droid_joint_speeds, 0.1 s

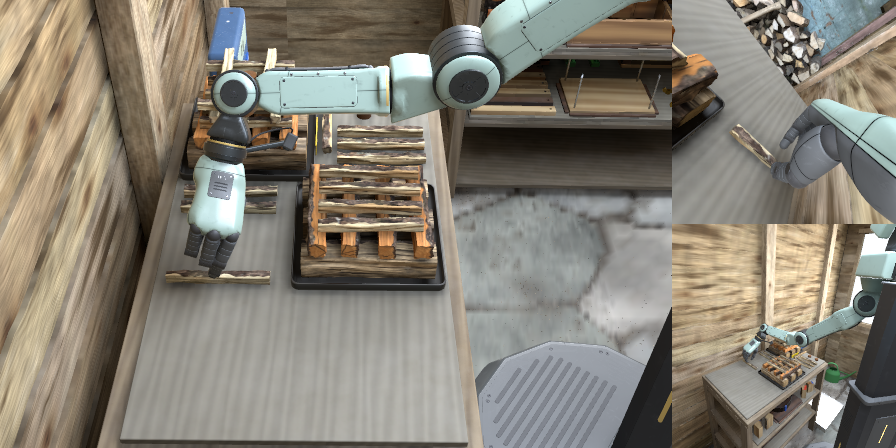R joints -37 43 46 38 -76 -98, 554 515 65, 21 15 -97, -58 81 0, 14, tips 19 33 148, 21 80 150, 8 53 89, -14 48 80. Torso joints 712. Base. Camera -137 1154 1015, 42 -59 -69, -81 -59 1

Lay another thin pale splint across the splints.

[0.00, 0.04, -0.09, 0.01, 0.03, -0.02, 0.88, 0.000, 0.000, 0.000, 0.000, 0.000, 0.000, 0.000, 0.000, 0.000, 0.000, 0.000, 0.000, 0.000, 0.000, 0.000, 0.00]
